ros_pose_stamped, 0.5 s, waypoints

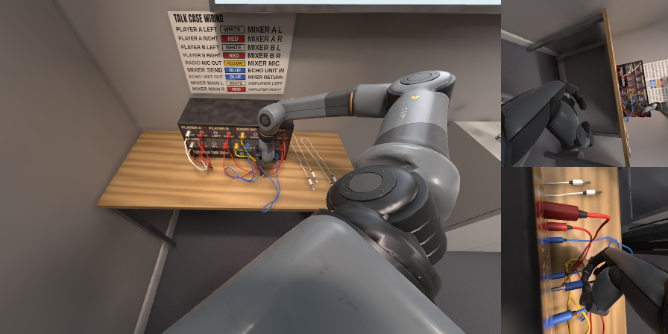R 492 -347 894, 60 23 -77, -78 -5 -62, 0, tips 15 38 107, 24 52 109, 6 45 64, -14 43 57. L 84 144 738, 21 -96 20, -87 -9 49, 12, tips 17 -26 108, 26 -66 109, 6 -44 75, -13 -40 67. Base. Head -35 52. Camera 111 -43 1443, 50 -36 -79, -58 -82 0
right_pose: {position: {x: 0.4918, y: -0.3471, z: 0.8942}, orientation: {x: -0.706, y: 0.621, z: -0.158, w: 0.302}}
right_gripper: {position: 0.0000}
right_thumb: {thumb_x: 0.0148, thumb_y: 0.0377, thumb_z: 0.1065}
right_index: {index_x: 0.0244, index_y: 0.0517, index_z: 0.1085}
right_middle: {middle_x: 0.0056, middle_y: 0.0445, middle_z: 0.0639}
right_ring: {ring_x: -0.0136, ring_y: 0.0431, ring_z: 0.0566}
left_pose: {position: {x: 0.0840, y: 0.1440, z: 0.7376}, orientation: {x: 0.580, y: -0.256, z: 0.458, w: 0.623}}
left_gripper: {position: 0.0121}
left_thumb: {thumb_x: 0.0174, thumb_y: -0.0262, thumb_z: 0.1076}
left_index: {index_x: 0.0257, index_y: -0.0660, index_z: 0.1087}
left_middle: {middle_x: 0.0056, middle_y: -0.0437, middle_z: 0.0750}
left_ring: {ring_x: -0.0131, ring_y: -0.0404, ring_z: 0.0667}
base: {forward: 0.0000, left: 0.0000, turn_left: 0.000}
head: {pan: -0.616, tilt: 0.909}

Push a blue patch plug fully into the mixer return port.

right_pose: {position: {x: 0.5083, y: -0.3590, z: 0.8945}, orientation: {x: -0.706, y: 0.621, z: -0.158, w: 0.302}}
right_thumb: {thumb_x: 0.0192, thumb_y: 0.0477, thumb_z: 0.1025}
right_index: {index_x: 0.0235, index_y: 0.0419, index_z: 0.1024}
right_middle: {middle_x: 0.0056, middle_y: 0.0446, middle_z: 0.0640}
right_ring: {ring_x: -0.0135, ring_y: 0.0432, ring_z: 0.0565}
left_gripper: {position: 0.0124}
left_thumb: {thumb_x: 0.0174, thumb_y: -0.0260, thumb_z: 0.1072}
left_index: {index_x: 0.0262, index_y: -0.0668, index_z: 0.1087}
left_ring: {ring_x: -0.0131, ring_y: -0.0404, ring_z: 0.0666}
